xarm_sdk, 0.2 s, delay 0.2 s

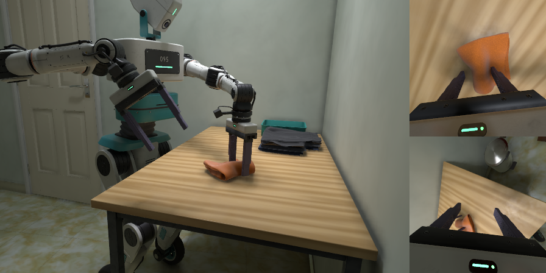R 493 -344 960, 47 30 -83, -70 -44 -56, 100. L 559 -57 806, -2 1 -100, -87 50 2, 79. Base. Camera 997 -857 1120, -58 79 -22, 80 59 2
right.set_servo_cartesian([493.3, -343.8, 960.3, -146.0, 0.1, -58.0])
right.set_gripper_position(667)
left.set_servo_cartesian([558.7, -57.1, 806.4, 178.7, 0.1, -119.8])
left.set_gripper_position(526)
base.move(0.0, 0.0, 0.0)

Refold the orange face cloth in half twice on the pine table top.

right.set_servo_cartesian([493.7, -343.8, 960.0, -146.1, 0.1, -58.0])
left.set_servo_cartesian([557.9, -56.9, 821.6, 180.8, -0.2, -119.8])
left.set_gripper_position(546)
